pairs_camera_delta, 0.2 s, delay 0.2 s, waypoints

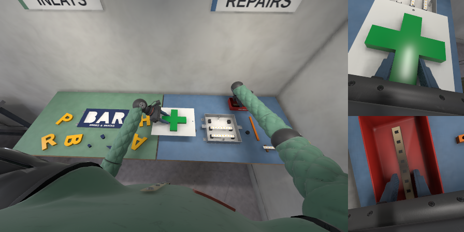R 564 -98 1095, 46 54 70, -6 81 -59, 32. L -46 21 886, 77 39 51, -4 82 -58, 48. Base. Camera 859, 0 -58 -82

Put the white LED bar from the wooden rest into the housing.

R: position x=+1 y=-8 z=-11 rotation rx=+0.2 ry=+0.0 rz=+0.0 | L: position x=-1 y=-1 z=-1 rotation rx=+0.3 ry=-0.1 rz=-0.2 grip=-12 | base forward=+0 left=+0 turn_left=+0.0
